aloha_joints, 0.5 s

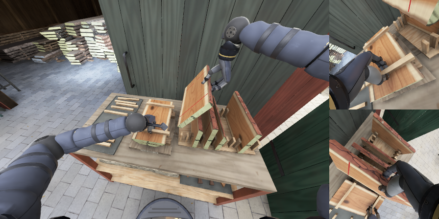R joints 114 38 -104 78 108 -95 139, 595 -207 1205, 11 59 -80, -15 -79 -60, 18, tips 13 25 124, 21 58 126, 8 58 126, -13 57 122, -28 54 110. L joints 55 36 -72 121 30 -86 66, 485 72 982, 0 0 -100, -98 18 0, 13, tips 15 -33 124, 23 -61 126, 6 -61 125, -10 -43 56, -22 -42 51. Torso joints 783. Base. Head 0 45. Camera 133 0 1497, 71 0 -71, 0 -100 0
[0.963, 0.623, -1.259, 2.108, 0.517, -1.492, 1.154, 0.13, 0.015, -0.033, 0.124, 0.023, -0.061, 0.126, 0.006, -0.061, 0.125, -0.010, -0.043, 0.056, -0.022, -0.042, 0.051, 1.989, 0.666, -1.809, 1.364, 1.881, -1.666, 2.426, 0.19, 0.013, 0.025, 0.124, 0.021, 0.058, 0.126, 0.008, 0.058, 0.126, -0.013, 0.057, 0.122, -0.028, 0.054, 0.110, 0.783, 0.000, 0.000, 0.000, 0.001, 0.786]

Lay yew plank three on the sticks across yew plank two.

[0.992, 0.628, -1.246, 2.127, 0.552, -1.518, 1.154, 0.24, 0.015, -0.026, 0.125, 0.023, -0.067, 0.126, 0.006, -0.067, 0.125, -0.010, -0.043, 0.056, -0.021, -0.042, 0.051, 1.992, 0.678, -1.803, 1.374, 1.887, -1.662, 2.427, 0.03, 0.015, 0.075, 0.097, 0.019, 0.026, 0.108, 0.005, 0.040, 0.117, -0.012, 0.050, 0.119, -0.026, 0.050, 0.108, 0.784, 0.000, 0.000, 0.000, 0.001, 0.786]
